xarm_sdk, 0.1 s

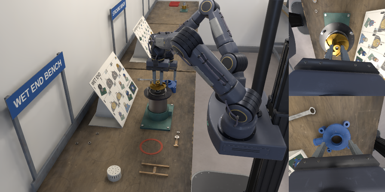R 423 -407 80, 0 0 -100, -99 10 0, 76. L 442 -85 226, 1 0 -100, 100 -7 1, 23. Base. Camera 269 1134 888, 17 -84 -52, -98 -18 -3
right.set_servo_cartesian([423.0, -407.3, 80.0, 180.0, 0.3, -95.8])
right.set_gripper_position(587)
left.set_servo_cartesian([442.4, -85.2, 226.0, 179.7, 0.0, 85.9])
left.set_gripper_position(180)
base.move(0.0, 0.0, 0.0)

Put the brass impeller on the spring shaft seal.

right.set_servo_cartesian([422.8, -407.3, 80.3, 180.0, 0.2, -95.8])
left.set_servo_cartesian([442.6, -84.2, 220.2, 179.8, -0.1, 85.9])
left.set_gripper_position(119)
base.move(0.1, -0.1, 0.0)
